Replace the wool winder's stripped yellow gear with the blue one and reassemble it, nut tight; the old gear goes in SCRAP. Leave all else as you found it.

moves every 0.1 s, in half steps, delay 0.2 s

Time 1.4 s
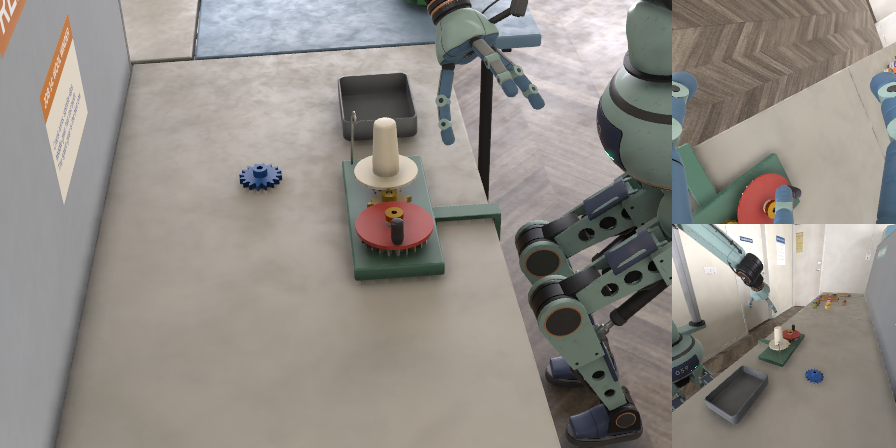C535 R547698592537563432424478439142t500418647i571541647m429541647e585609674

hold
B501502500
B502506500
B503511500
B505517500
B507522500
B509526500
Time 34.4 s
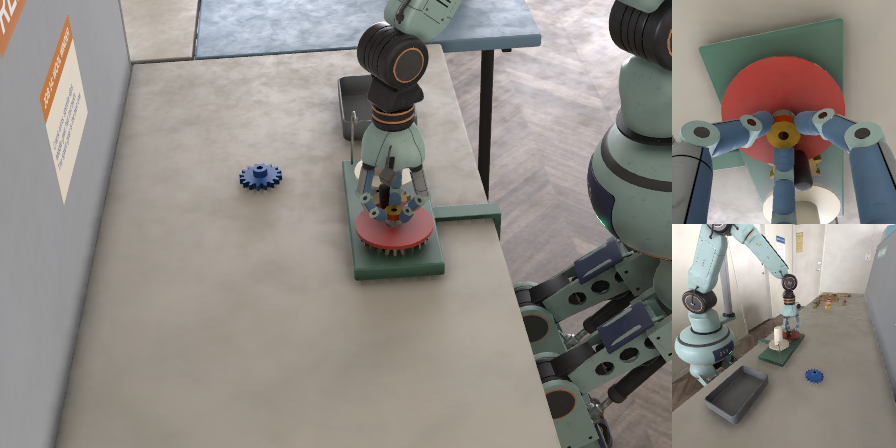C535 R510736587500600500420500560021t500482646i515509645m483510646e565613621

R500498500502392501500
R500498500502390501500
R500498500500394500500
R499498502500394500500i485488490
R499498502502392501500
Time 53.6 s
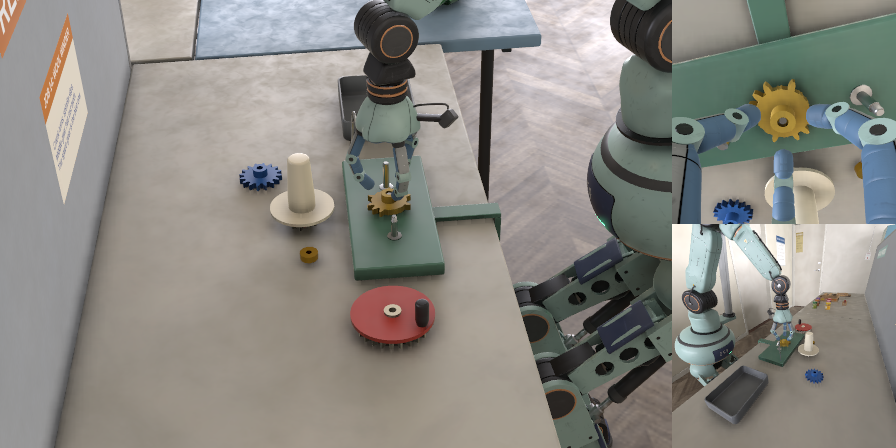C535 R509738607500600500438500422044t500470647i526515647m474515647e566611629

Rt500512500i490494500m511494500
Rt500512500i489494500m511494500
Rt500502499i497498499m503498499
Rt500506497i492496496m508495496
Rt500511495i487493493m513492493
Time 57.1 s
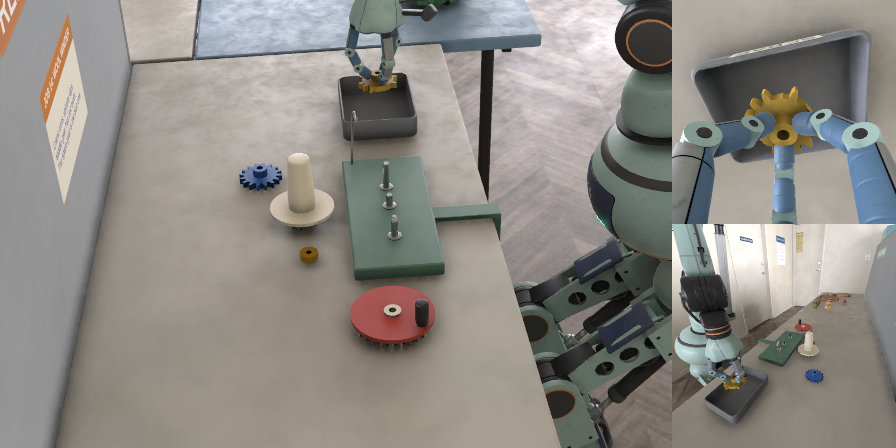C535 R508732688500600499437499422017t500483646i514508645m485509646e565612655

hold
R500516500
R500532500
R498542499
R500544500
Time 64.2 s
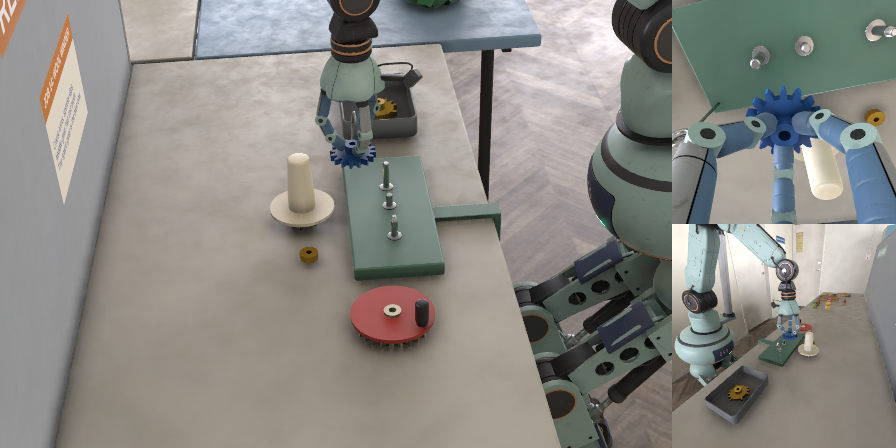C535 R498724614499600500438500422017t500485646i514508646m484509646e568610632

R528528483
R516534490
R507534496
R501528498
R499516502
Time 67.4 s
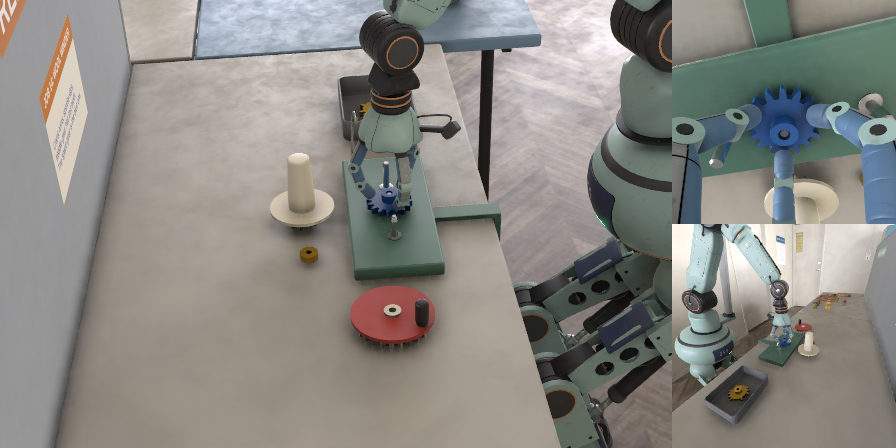C535 R510741607498600500438499422044t500470647i526515647m474515647e564612628

R496438501t500499500i501501500
R475434499500492500500t500494500i505503500m495503500
R450436499501480498500
R427446499501472496500
R409454497501468496500
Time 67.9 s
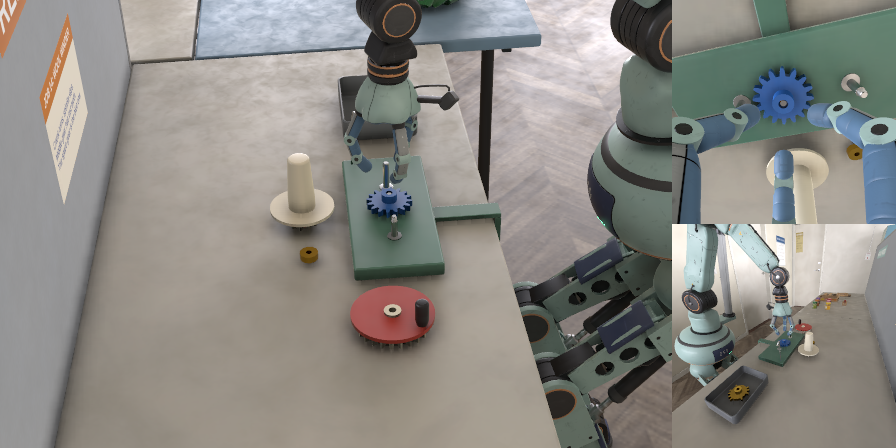C535 R509729607498600500438498421045t500469647i527515647m473515647e572608631

R405468496501466498500
R409484497502470501500
R425498498501476502500
R440506498499480502500
R458512500500486500500
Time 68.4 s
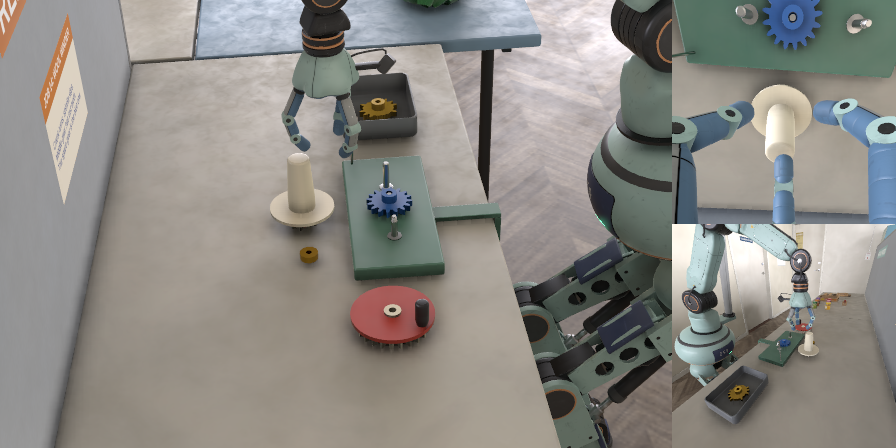C535 R487717607501600500462500408056t500464647i531518647m469518647e560615629

R477518499
R492516500499498502500
hold
hold
R501504498
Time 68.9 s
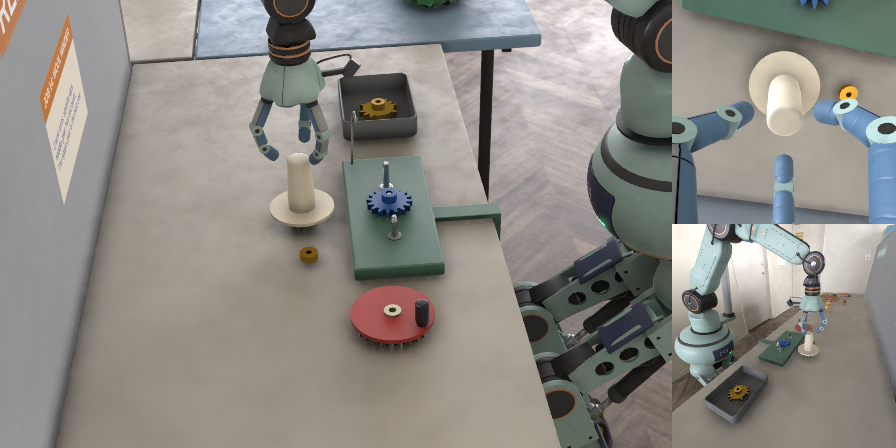C535 R475720607501600500474500403056t500464647i531518647m469518647e552622627

R501522498
R502540499
R502546501
R500542500
R500534500
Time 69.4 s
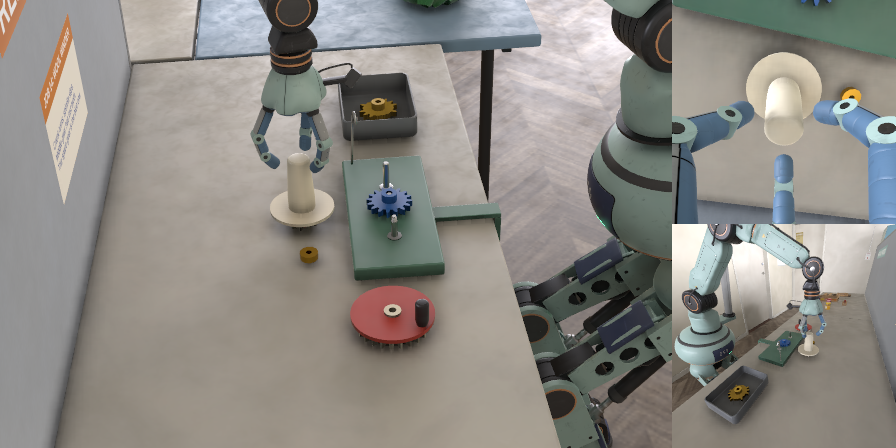C535 R475725606500600500474500403056t500464647i531518647m469518647e551623627

R500526500t500506500i494497500m506497500
Rt500512500i489494500m511494500
R500504500t500512500i489494500m511494500
Rt500512500i489494500m511493500
Rt500505500i497498499m504498499
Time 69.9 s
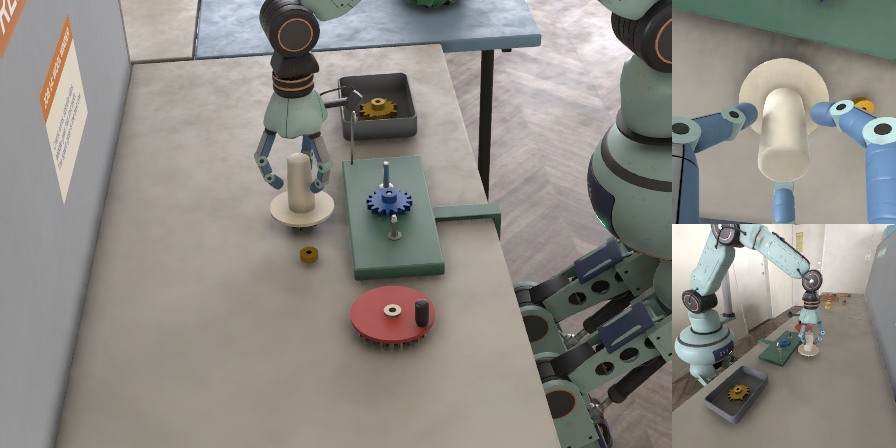C535 R475733606500600500474500403046t500469647i527515647m473516647e548625626

Rt500505497i492495495m509495495
Rt500511494i484490491m516490491
Rt500515492i479488488m520488488
R500500500500498500500i480489490m519489490
hold
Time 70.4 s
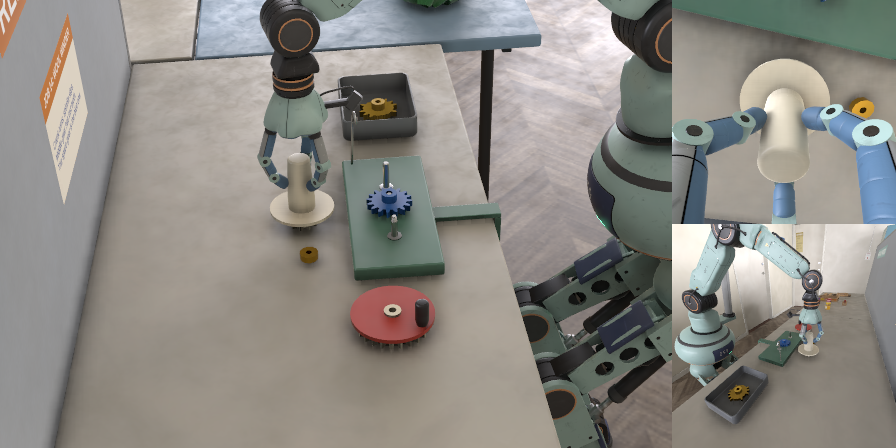C535 R476733606500600500474500403033t500475647i522512646m479512646e548626626

R500498500
hold
hold
R500480500
R502458501
R508442502500498500500
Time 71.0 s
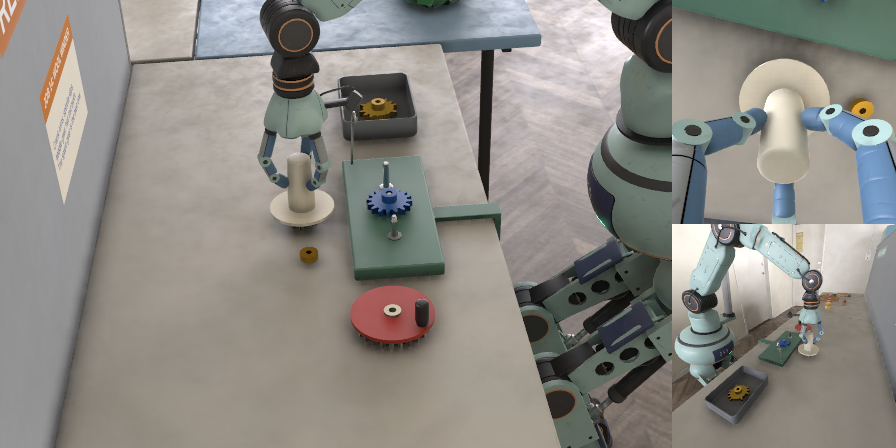C535 R476733606500600500475500403032t500476646i521512646m479512646e548625626

R517438507500494500500
R540442519500486500500
R565450528500476500500
R581458535500470500500
R587466537502468499500
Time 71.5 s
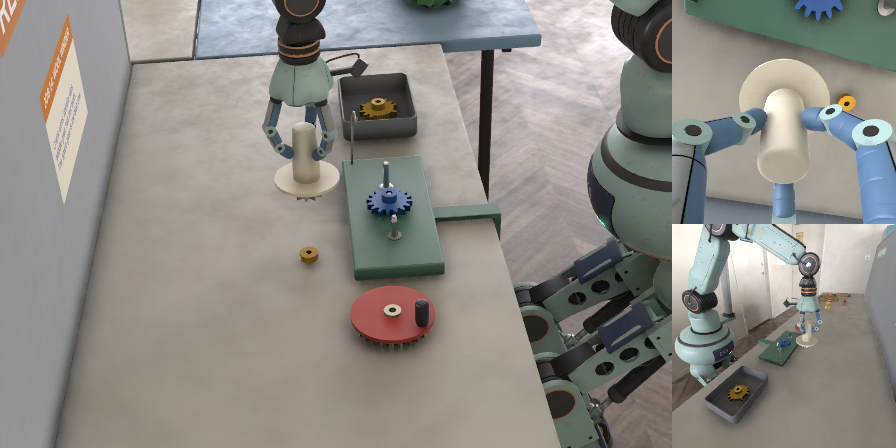C535 R480719608500600500480500402032t500476646i521512646m479512646e556618628

R581480535502470499500
R574490533501474498500
R559498526501480498500
R548502521501484498500
R530510511501488498500
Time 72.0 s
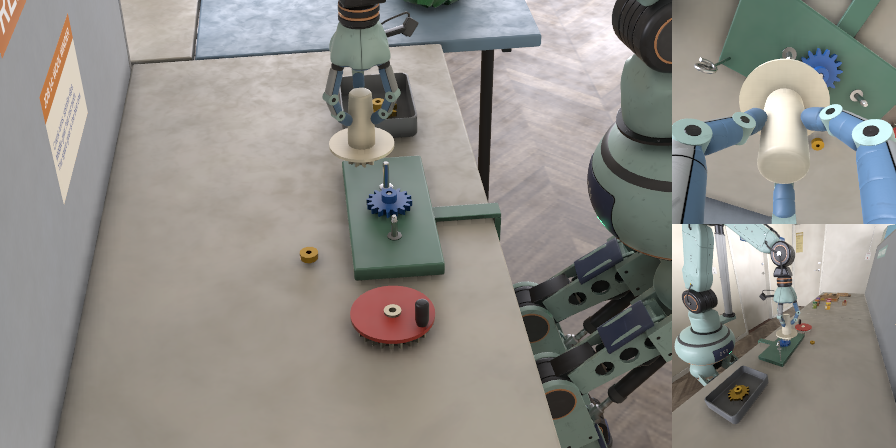C535 R499711616499600500505500400032t500476646i521512646m479512646e576605634

R515514507
R506512502
hold
hold
hold
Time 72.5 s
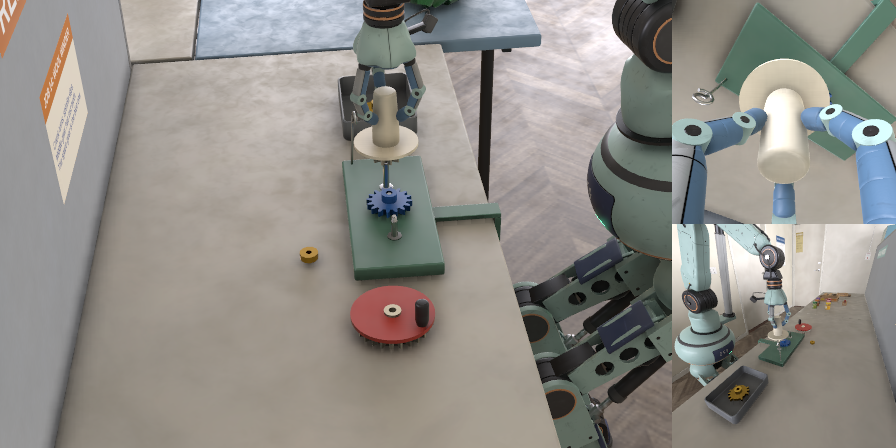C535 R509713620500600500516500401032t500476646i521512646m479512646e581603636

R499502502
R499506502
R498510499
R498512499
R500510500
R502510501
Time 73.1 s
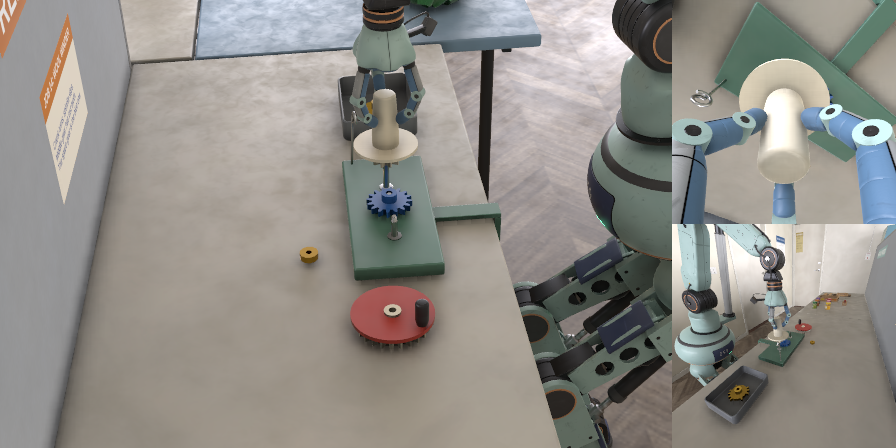C535 R509714621500600500516500401032t500476646i521512646m479512646e580604636

R500510500
R500512500
R500512500
R500510500
R500510500
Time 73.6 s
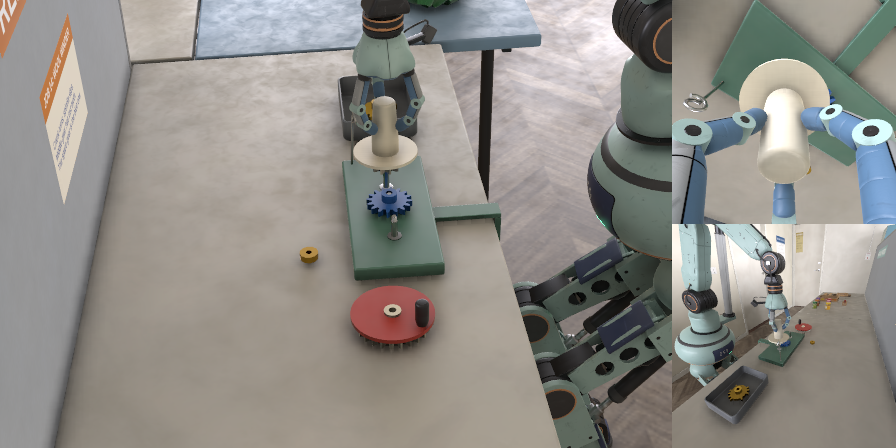C535 R508717620500600500516500401032t500476646i521512646m479512646e578604635

R500510500
R500510500
R500510500
R500512500
R500512500
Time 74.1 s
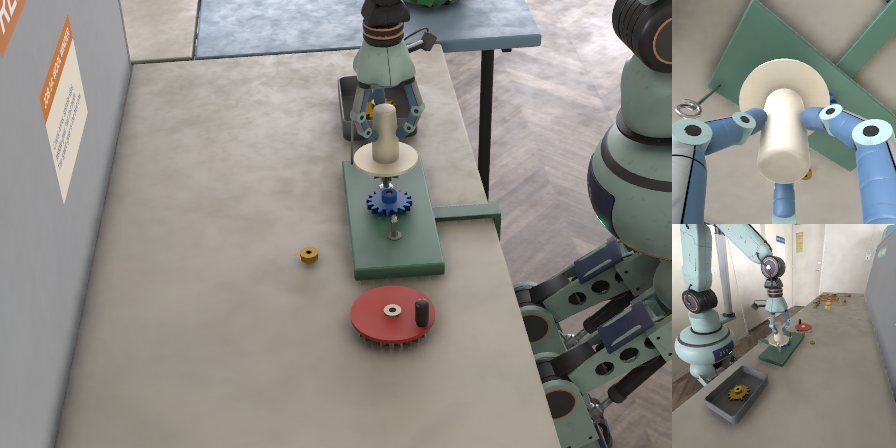C535 R509721620500600500516500401032t500476646i521512646m479512646e577605635

R500510500500508500500
R500506500500522500500
R500504500500536500500
R502502501500542500500
R502502501500544500500
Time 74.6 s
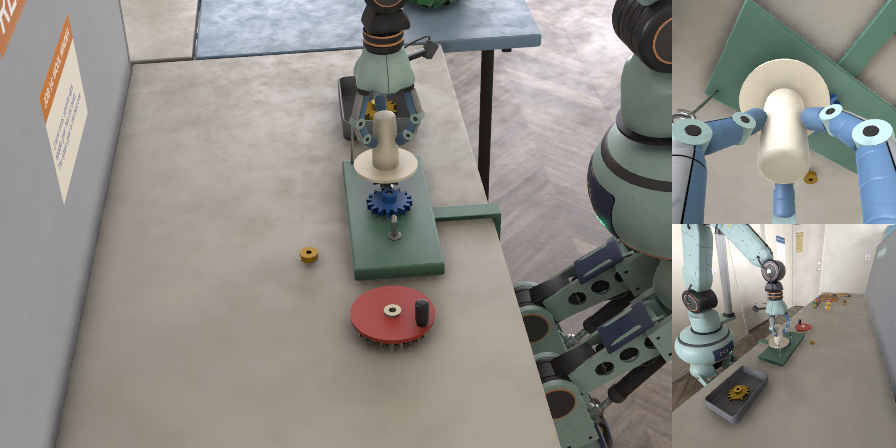C535 R509724620500600500508500400032t500476646i521512646m479512646e575606635

R500500500500546500500
R500502500500548500500
R500502500500546500500
R500502500500544500500
R500500500500540500500
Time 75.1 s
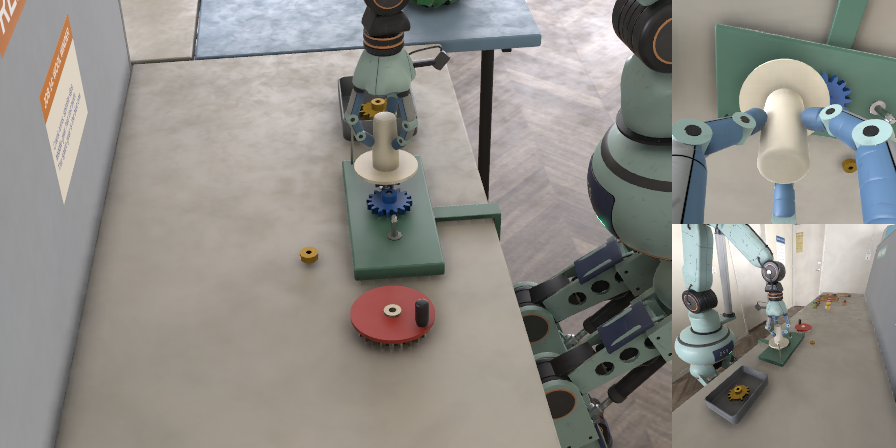C535 R509724620500600500467500406032t500476646i521512646m479512646e575606635

R500502500500530500500
R500506500500520500500
R500508500m518488490
R500508500499502502500
R500508500t500508497i490495496m510494496
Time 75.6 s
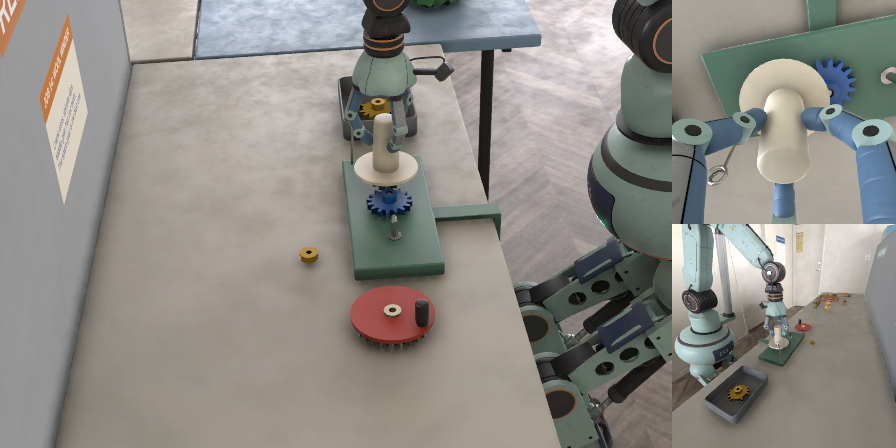C535 R509725620500600500438501421032t500476646i521512646m479512646e574606634

Rt500501500i500500501m501500500
Rt500498500i502501500m498501500
Rt500496500i504502500m497502500
Rt500489500i509505500m491505500
Rt500490500i509505500m491505500
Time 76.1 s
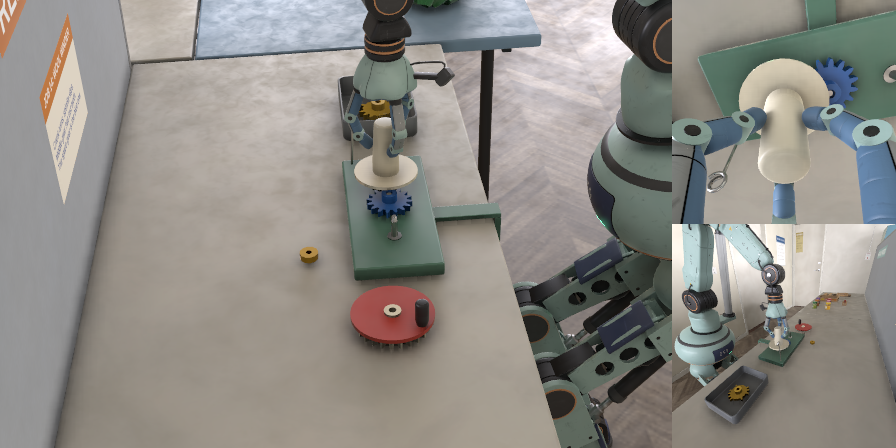C535 R509726620500600500438500422035t500475646i522513647m477513647e574606634

Rt500493500i506504500m494504500
hold
R500484500500502500500
R500462500
R502444501
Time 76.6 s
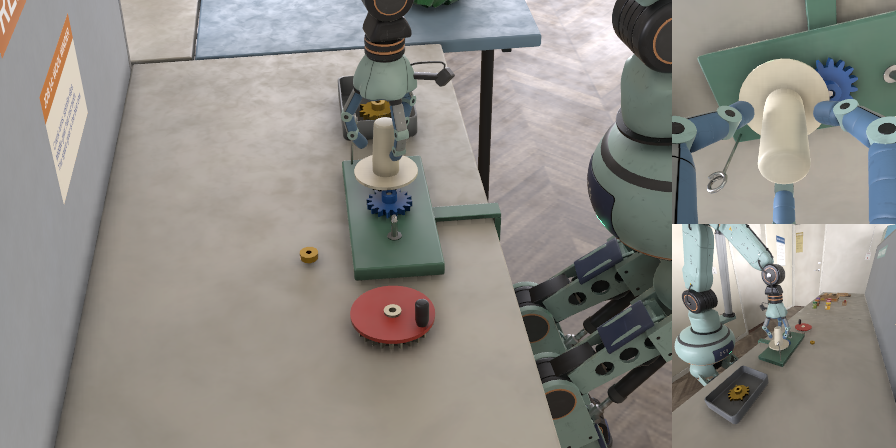C535 R509727620500600500438500422056t500464646i531518647m469518647e574606634

R502434501t500497500i502501500m498501500
R501438484t500485500i513507500m487507500
R500450460t500474500i523513500m477513500
R500472431t500466500i530517500m470517500
R499494406i524514499m476513499
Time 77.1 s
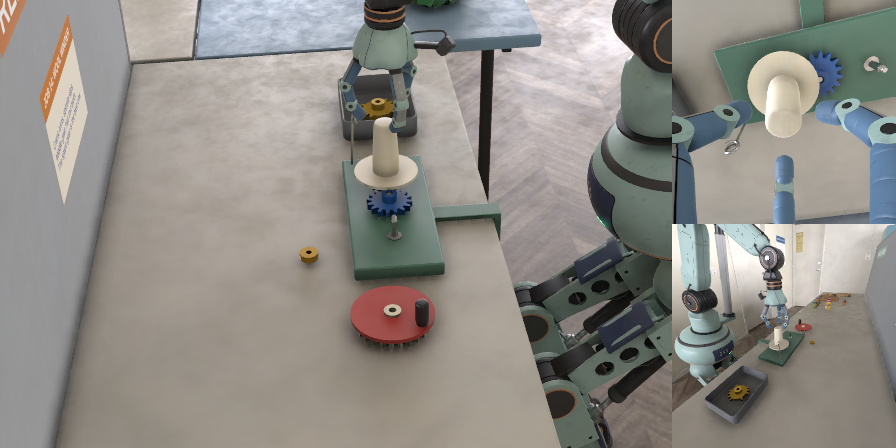C535 R509714620499600500437500422059t500462646i532519647m468519647e581603636

R500512391t500486500i514508499m486508499
R498520389
R500526391
R500532396
R499538399
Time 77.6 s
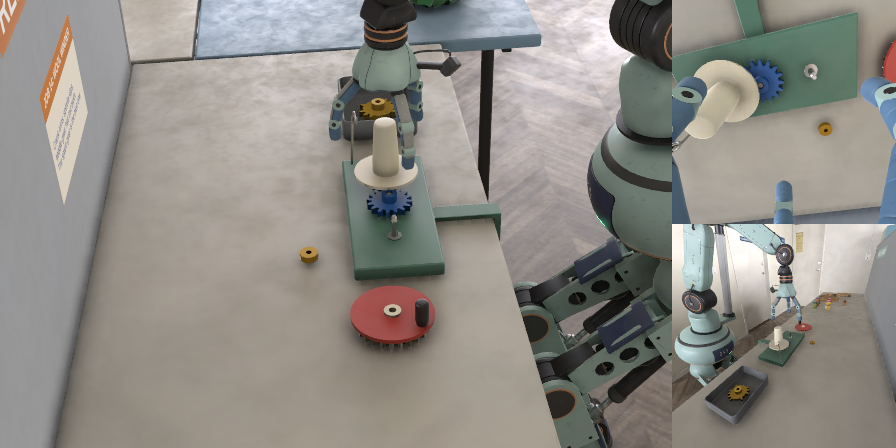C535 R509711595500600501437501422134t500425647i565538647m435537647e577605629

R498542397496498499500
R498544397
R499542399
R499540406
R501536415
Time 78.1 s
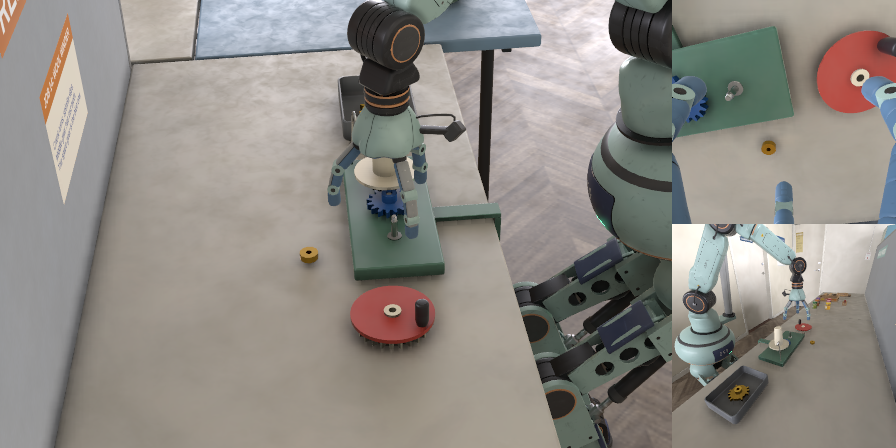C535 R508721567500600500438501422134t500425647i565538647m435538647e566614615

R500532431
R500528444
R498526464
R499524483
R500516494
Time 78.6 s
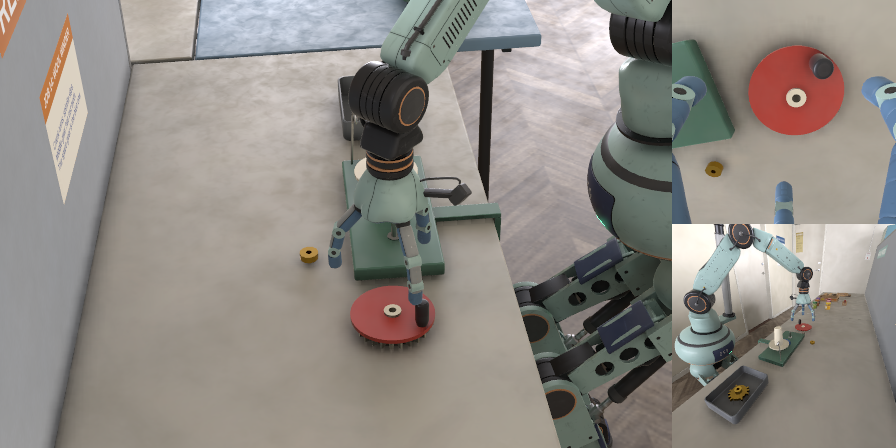C535 R508731546500600500438501422134t500425647i565538647m435538647e560625601

R501506498
hold
hold
R499516502
R499532502
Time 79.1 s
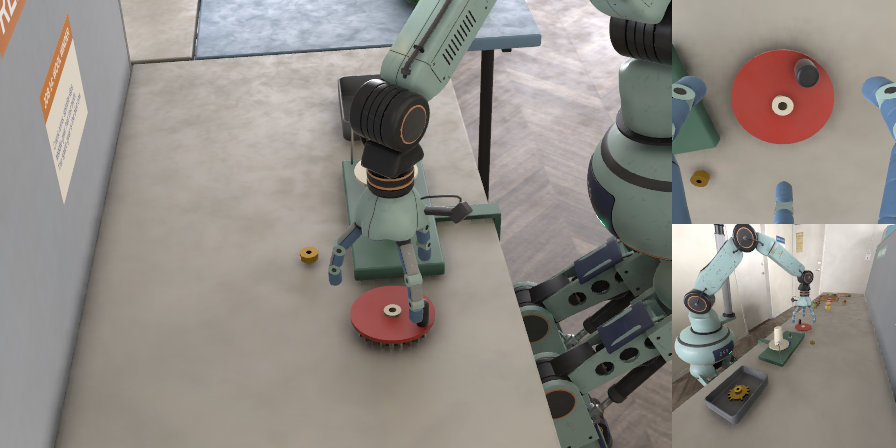C535 R508734543500600500438500422134t500425647i565538647m435538647e559627599

R499542502
R500542500
R500536500
R500530500
R500524500
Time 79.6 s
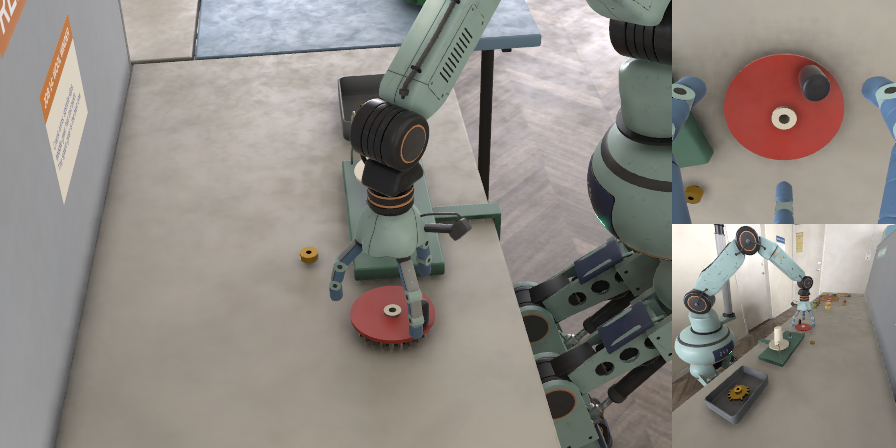C535 R508741543500600500438500422134t500425647i565538647m435538647e557630597

R500518500t500506500i495497500m505497500
R500510500t500512500i490494500m510494500
Ri490494500m510494500
Rt500507500i491495500m509495500
R500500500t500504500i496498500m504498500
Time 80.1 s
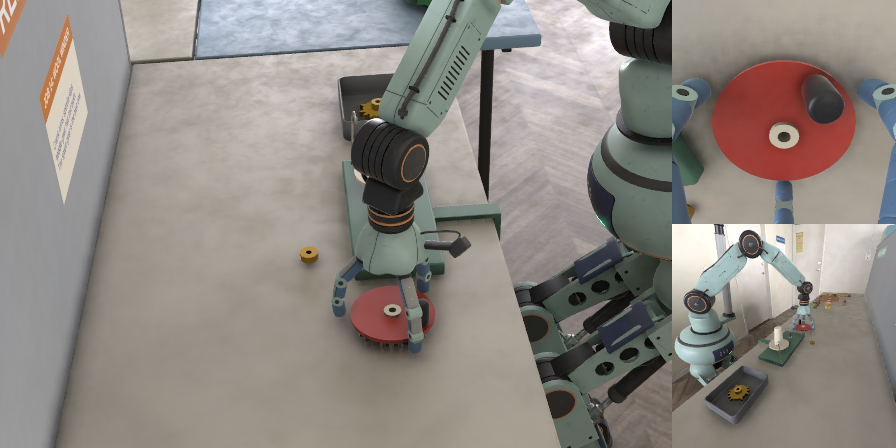C535 R508748543500600500438500422128t500428647i562536647m437536647e555633595

Rt500495500
Rt500501501i489494501m511494501
Rt500509501i482489500m518489500
Rt500512501i480488500m520489500
R500496500t500512501i481490500
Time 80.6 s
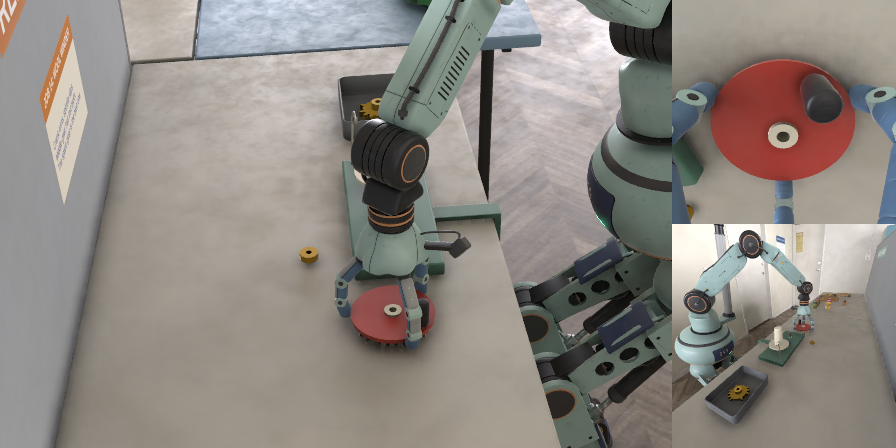C535 R508748543500600500438500422113t500434647i555532647m445532647e555633595

R499478502
R501458504i481491500
R502446520500502500500
R502442540500504500500
R502448570500506500500
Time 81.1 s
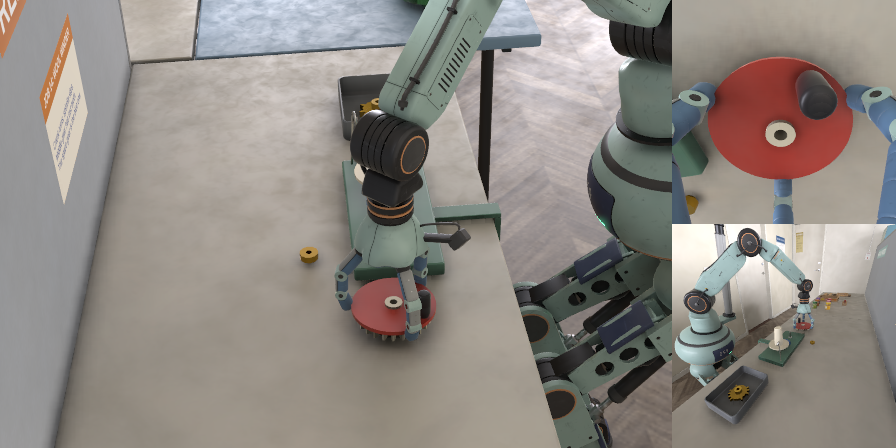C535 R508745544500600500438500422108t500434648i553529647m447529647e557631597

R503458593500510500500
R505468602500510500500
R505474602502510499500
R504482595502510499500
R504492585502508501500
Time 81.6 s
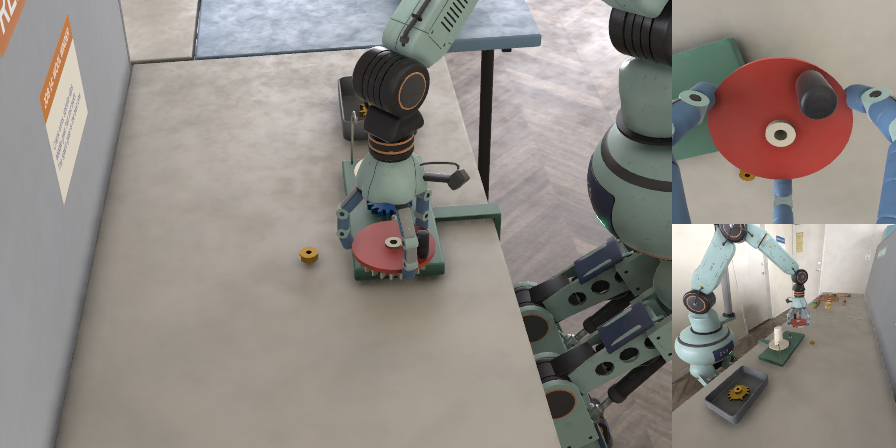C535 R509732560499600499433499426108t500434648i553529647m447529647e563618611

R503498572502506501500
R502502557501506498500
R500510535
R501516517
R500510506502500501500
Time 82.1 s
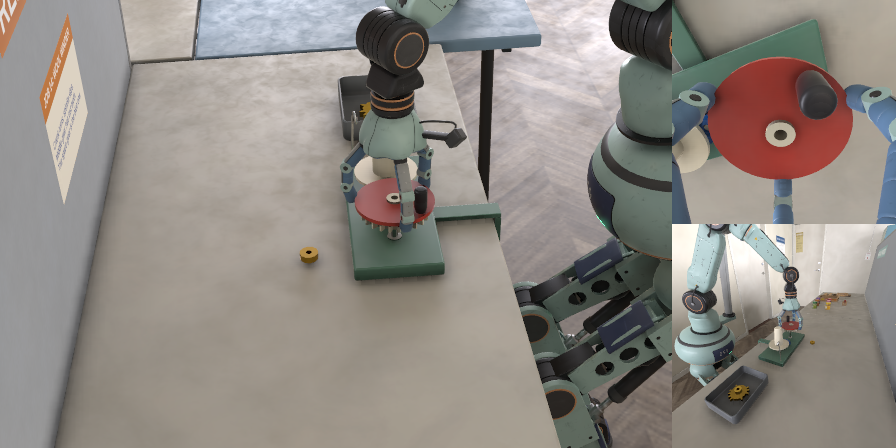C535 R510729585500600499427499431108t500434648i553529647m447529647e568611622

hold
hold
hold
R501502498
R499506498500502500500
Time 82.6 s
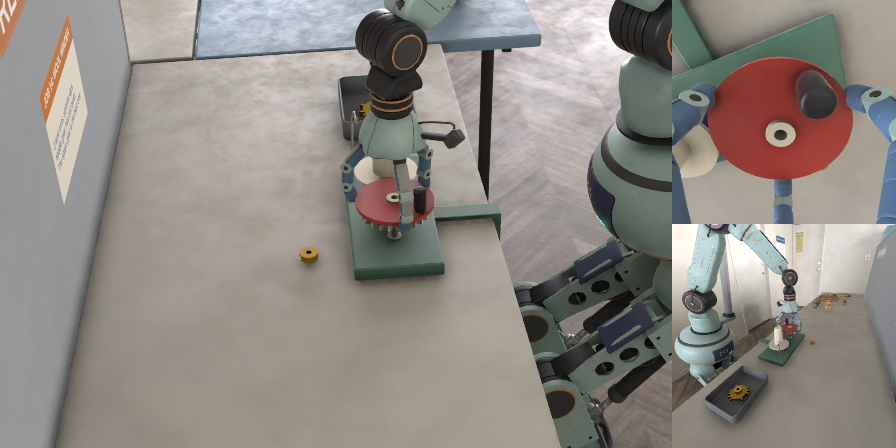C535 R510731587500600500427500432108t500434648i553529647m447529647e567612622

R499510498
R498510499
R500510500
R500508500
R500508500i480492500
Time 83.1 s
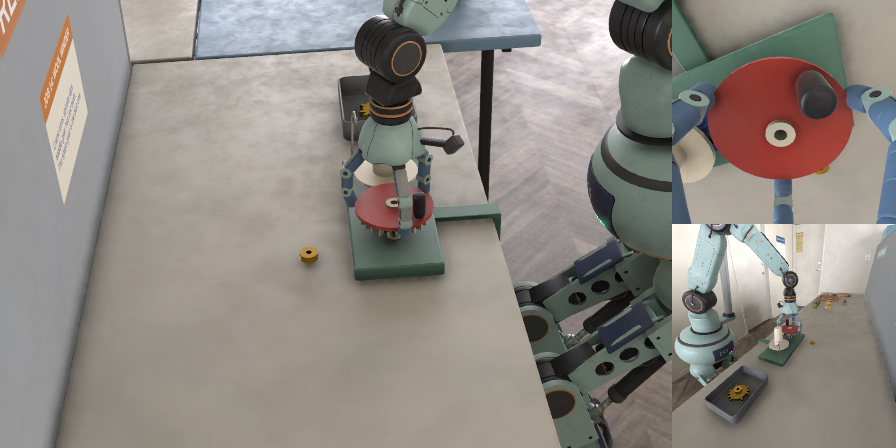C535 R510734587500600500427500432108t500434648i553529647m447529647e566613621

R500510500
R500510500
R500510500
R500510500
R500510500
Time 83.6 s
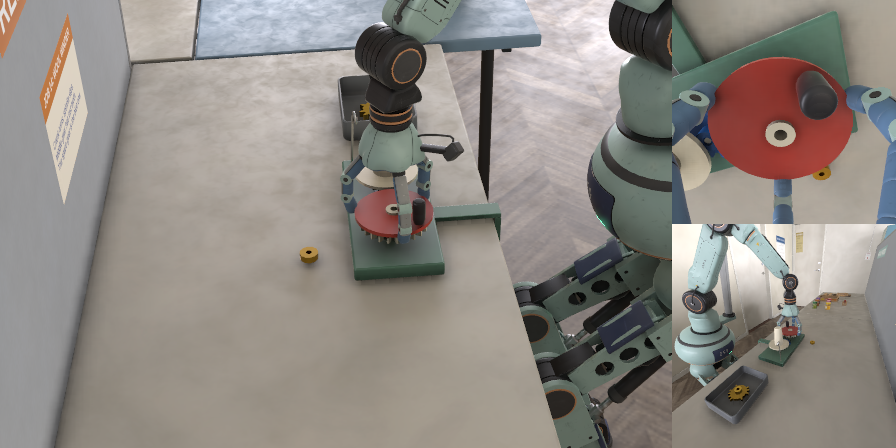C535 R510736587500600500427500432108t500434648i553530647m447529647e564614621

R500510500
R500510500
R500510500
R500508500
R500510500
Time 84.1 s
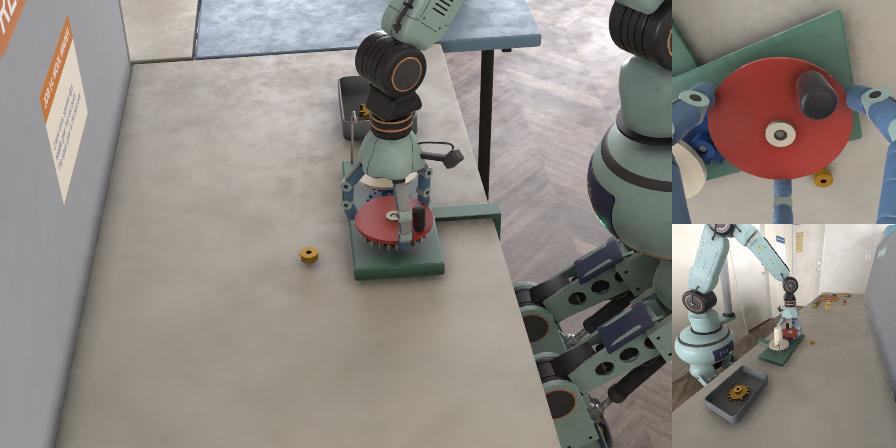C535 R510739587500600500427500432108t500434648i553530647m447529647e563615620

R500510500
R500508500t500506501i491496501m509495501
Rt500499500i500500501m500500501
Rt500498500i502501500m498501500
R500500500500502500500t500496500i503502500m497502500
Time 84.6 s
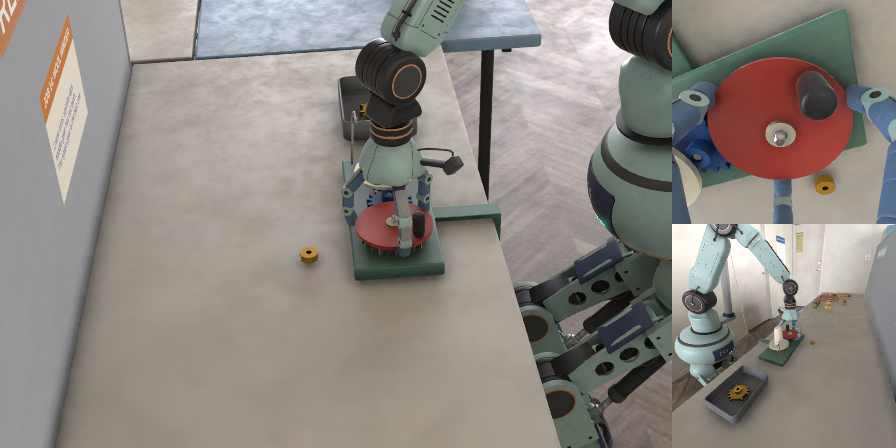C535 R510742587500600500426500432110t500433648i553530647m446530647e561616619

Rt500491499i509506499m491506499
Rt500491499i511507499m489507499
Rt500495499i508505499m492506499
Rt500499500
Rt500501500i501501500
hold
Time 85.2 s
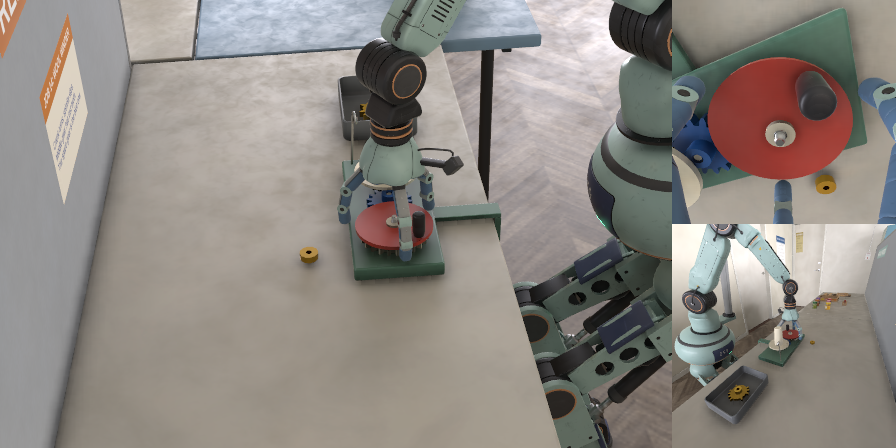C535 R510742587500600500426500433132t500424647i563536647m436536647e561616619

R500498500
R500482500
R500460500
R502444501
R500436500500498500500t500505500i496498500m505497500
R492438500500494500500t500513500i490494500m511494500
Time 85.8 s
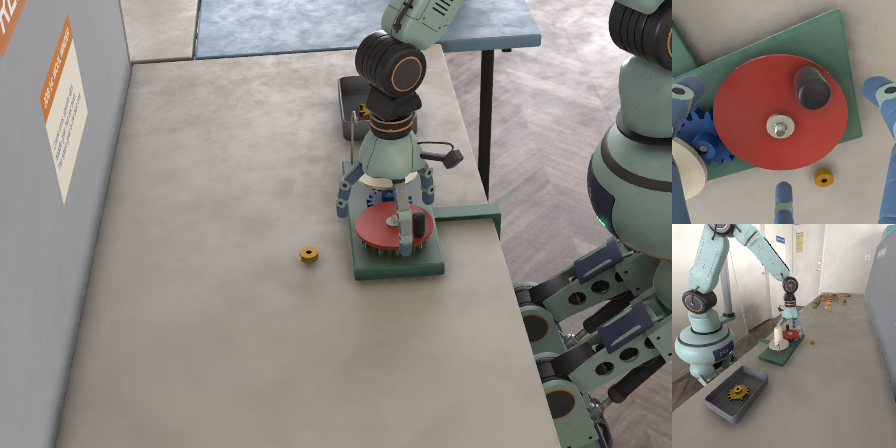C535 R510738587500600500426500433135t500425647i565538647m435537646e564614620

R482444497500488500500i490494500m511494500
R468470495501478498500t500508500i490494500m511494500
R454492492501468498500t500504500i490494500m511494500
R446504492500464500500t500504500i490494500m511494500
R446504492499464502500t500505500i490494500m511494500
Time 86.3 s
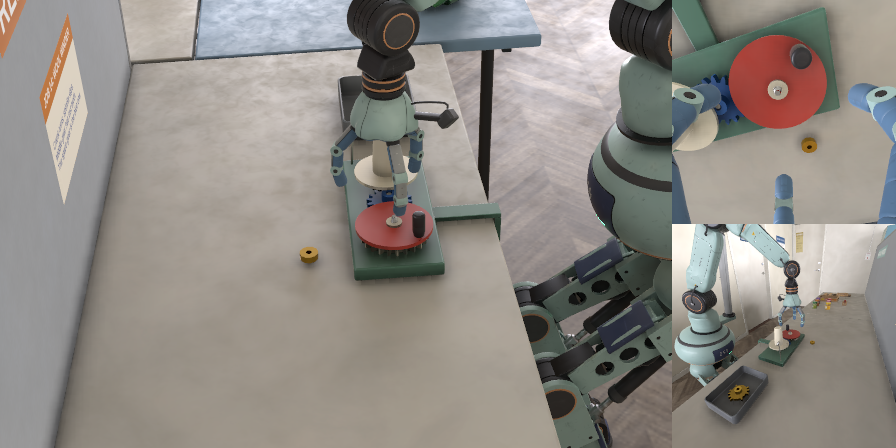C535 R506723586500600500433500426109t500437647i555532647m446531646e568611623

R446504492501464502500t500507500i490494500m511494500
R447504490502464501500t500509500i490494500m510494500
R447504490500464500500t500509500i490494500m510494500
R447504490500464500500t500509500i489494500m510494500
R452506494499466502500t500511500i490495500m504497500
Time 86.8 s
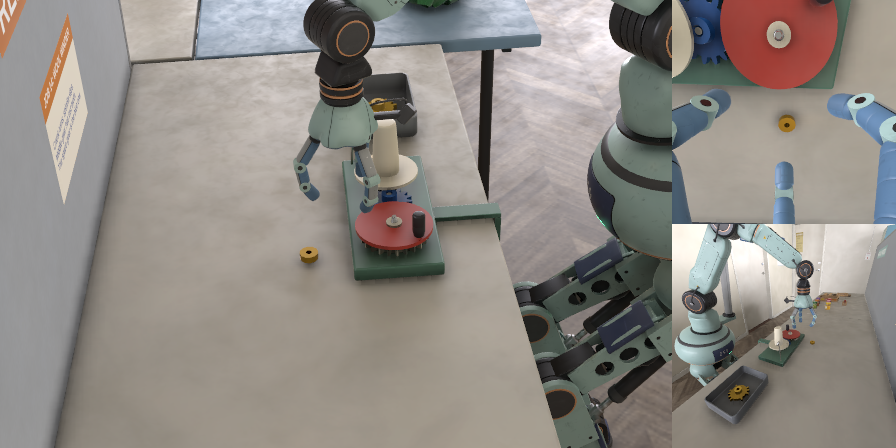C535 R492724584500600500462500408080t500446647i540523647m462522646e559618619

R456512493499470502500t500512500i495497500m504497500
R470532495500480500500t500512500i497498500m503498500
R484554497500490500500t500501499i497498499
R492560498499496502500t500505498i491495497m509495497
R498554499t500502500i498499500m502499500
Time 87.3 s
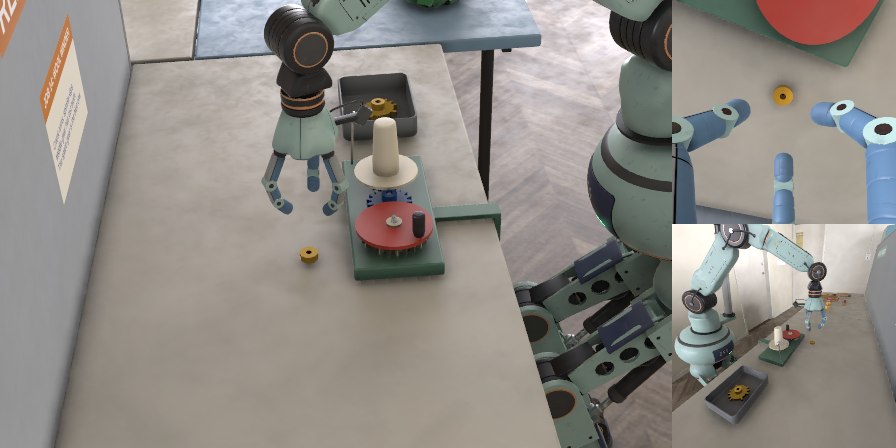C535 R480727582500600500488500401055t500461647i529517647m470517646e550627616

R500542500t500509499i493496498m507496498
R500528500t500501501i504502501m496502501
R502516501t500501501i504502501
hold
Rm498502501
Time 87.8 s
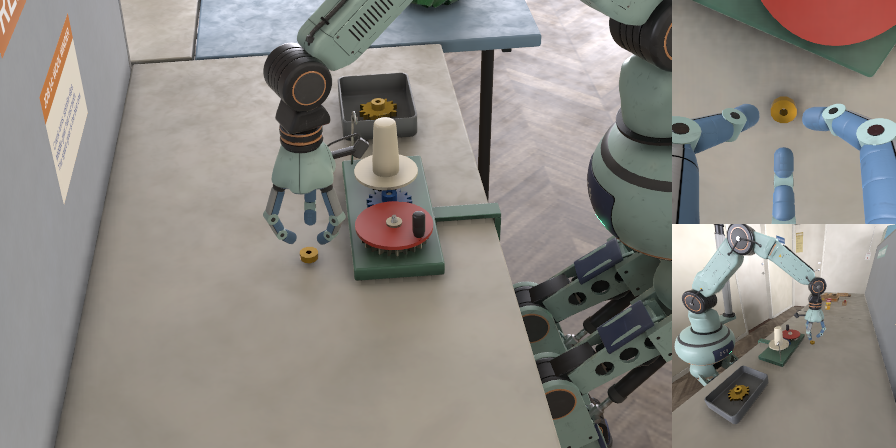C535 R479741582500600500491500400039t500469646i522513645m477513645e546632614

hold
R498500499
R498512499
R498526499
R498530499
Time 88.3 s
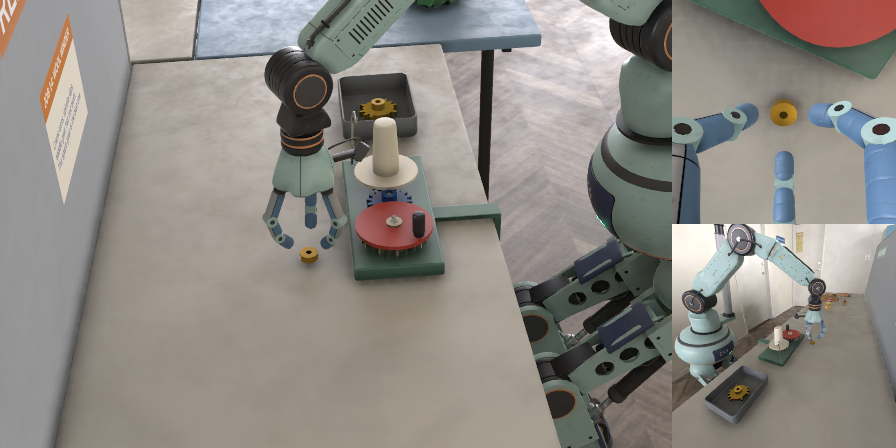C535 R479742582500600500491500400047t500468647i527516646m473516647e546632614

R498526499
R500524500
R500518500t500506500i496498500m504497500
R498510499t500513500i490494500m510494500
Rt500513500i490494500m510494500
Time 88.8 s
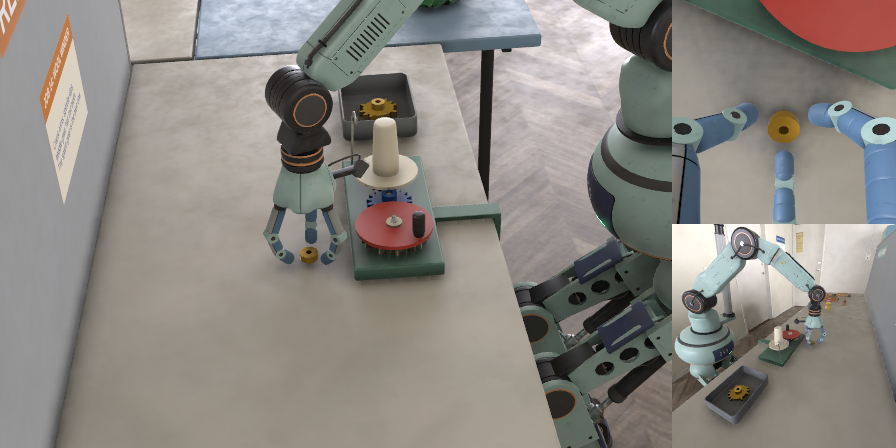C535 R479749582500600500491500400047t500468647i527516646m473516647e543636613

Rt500506500i491495500m506496500
R502500501500498500500t500504500m505497500
Rt500504498i497498498m503498498
R500500500t500508496i494496496m508496496
Rt500508496i492495495m509495495
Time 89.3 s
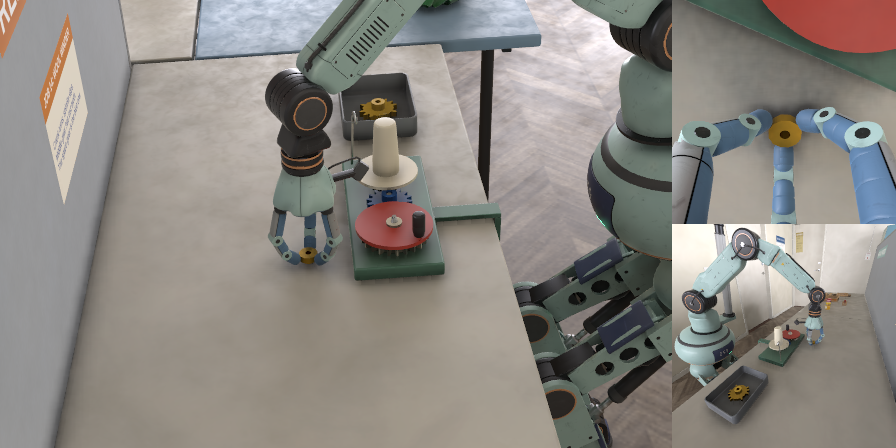C535 R478750582500600500492500400024t500480647i517510647m482510647e543637613

hold
R500498500
R500490500500494500500
R500478500500486500500
R500462500500476500500
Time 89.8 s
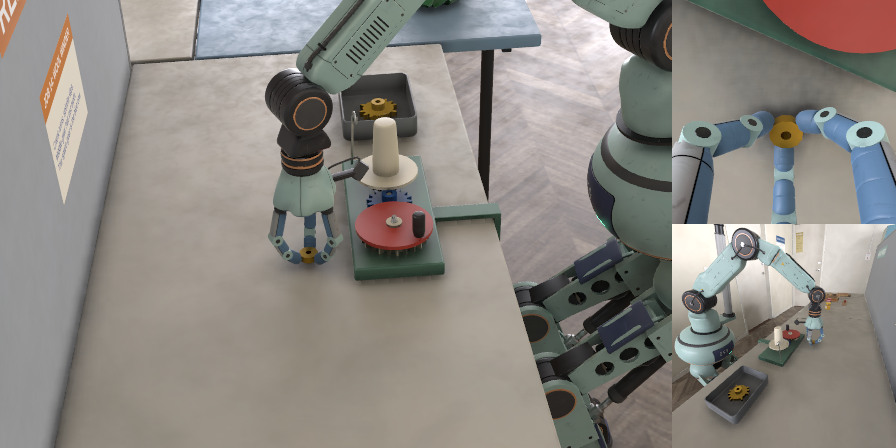C535 R478750582500600500492500400022t500482646i517510646m483510646e543637613

R500450500500470500500
R502444501502466501500
R502444501502464501500
R512444502500464500500t500508496i490494495m510494495
R528444504501464498500t500509496i489493494m511493494
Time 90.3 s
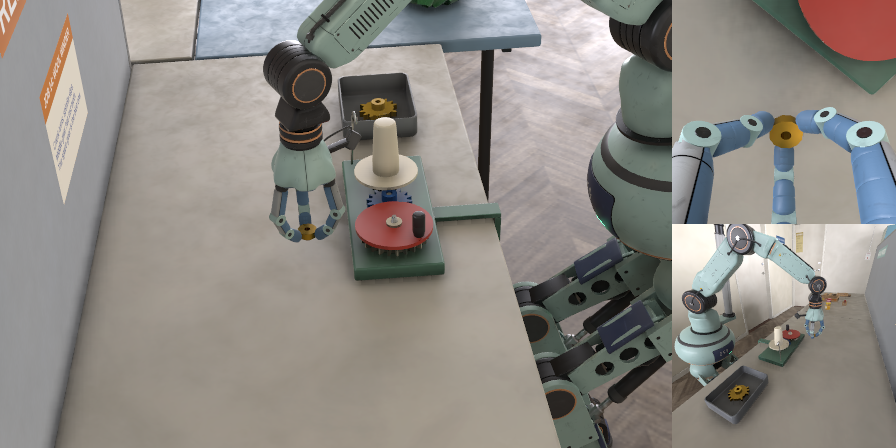C535 R478738582500600500518500402022t500482646i517510646m483510646e546632614

R550450509501464498500t500510496i488492494m512493494
R565458513500462500500
R574472516500464500500
R579488516500466500500
R575498514501468498500
